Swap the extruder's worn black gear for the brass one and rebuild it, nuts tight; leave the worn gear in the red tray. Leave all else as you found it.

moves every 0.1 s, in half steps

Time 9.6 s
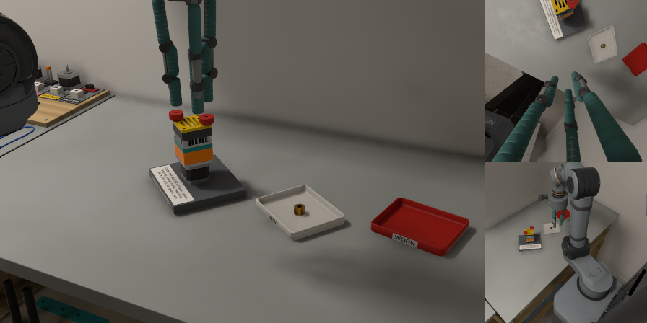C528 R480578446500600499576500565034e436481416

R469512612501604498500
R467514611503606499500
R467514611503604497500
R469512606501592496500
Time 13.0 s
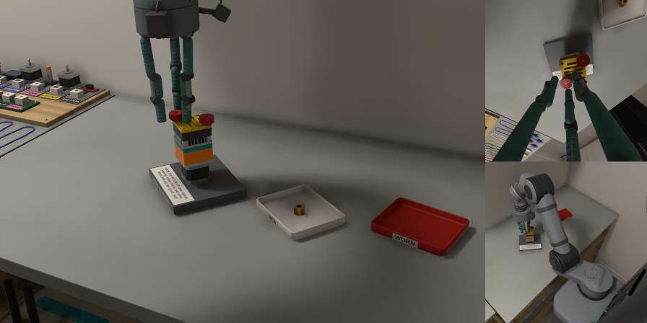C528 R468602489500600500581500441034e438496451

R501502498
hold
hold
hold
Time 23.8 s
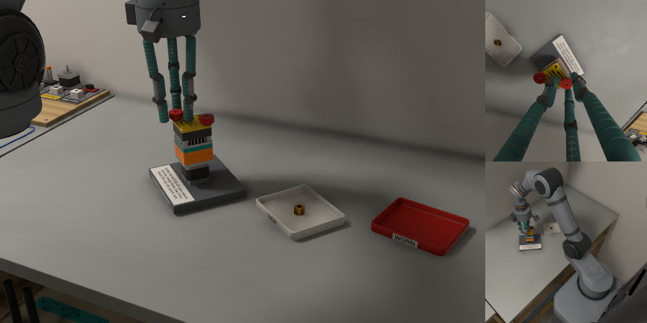C528 R468602489500600500411500455031e447495446

R500500500501610498500
R500500500500610500500
R500500500500610500500
R500500500501610498500
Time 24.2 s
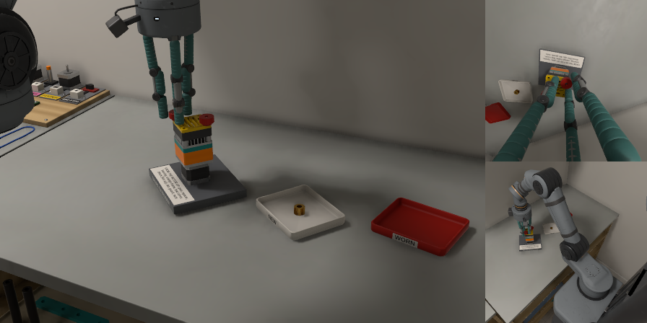C528 R469602489500600500406500535031e446494447

R498500499501610498500
R498500499500610500500
R500500500500608500500
R500500500498608499500
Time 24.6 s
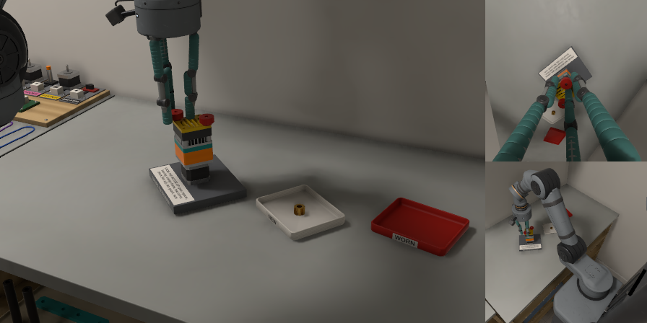C528 R468602489500600500462500592031e444494448

R500500500499610497500
R500500500501610498500
R500500500501610498500
R500500500500610500500
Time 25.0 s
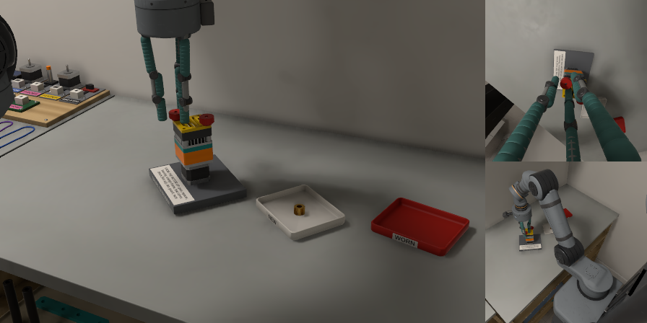C528 R468602489500600500542500591031e442494449

R500500500500610500500
R500500500499610497500
R500500500499610497500
R499500502501602498500
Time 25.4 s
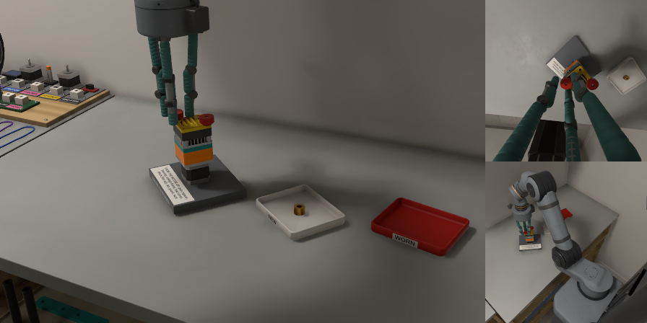C528 R468602489500600500595500530031e440495450

R500500500500564500500
R500500500500514500484
R500500500500452500500
R500500500500404500500
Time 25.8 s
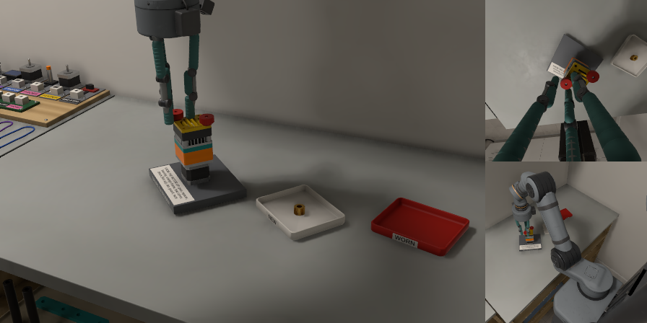C528 R468602489500600500598500518031e440495450

R500500500500384500500
R500500500499382502500
R500500500499382502500
R502500501499382502500e518498491
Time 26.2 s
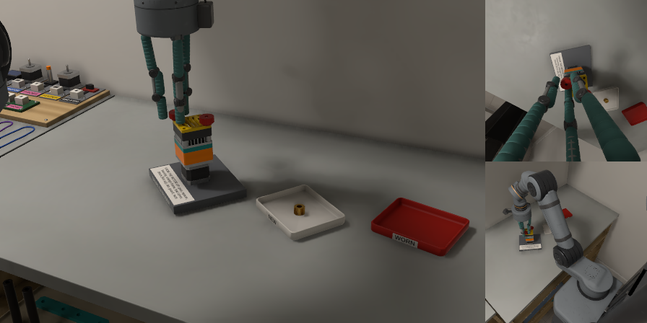C528 R468602489500600500549500587025e442494450

R500500500501382503500
R500500500501380503500
R500500500500380500500
R500500500500382500500
